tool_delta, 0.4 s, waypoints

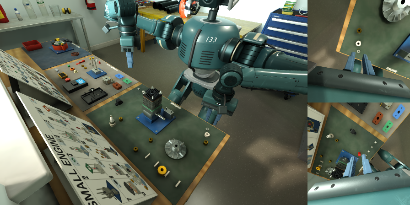R -94 306 598, 0 100 -1, -2 1 100, 20. L 245 451 406, 0 100 0, -85 0 53, 23. Base. Camera 528, 1 67 75, 100 -2 0

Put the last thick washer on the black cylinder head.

R535583535499500500500 L494501533500500483500
